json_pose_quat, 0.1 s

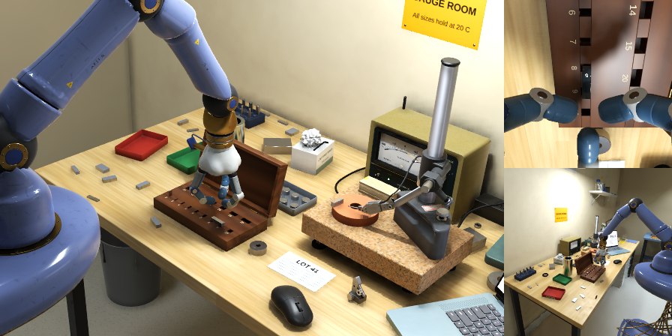R 523 -37 83, 0 0 -100, 87 -49 0, 19, tips 0 -17 133, 15 9 132, -15 9 133. Base. Camera -435 -1043 942, 63 60 -48, 70 -71 3
{"arm": {"position": [0.523, -0.037, 0.083], "rotation": [0.000, -0.864, -0.503, -0.002], "gripper": 0.019, "thumb": [0.000, -0.017, 0.133], "index": [0.015, 0.009, 0.132], "middle": [-0.015, 0.009, 0.133]}, "base": [0.000, 0.000, 0.000]}

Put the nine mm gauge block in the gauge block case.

{"arm": {"position": [0.522, -0.041, 0.073], "rotation": [0.000, -0.868, -0.496, -0.002]}}
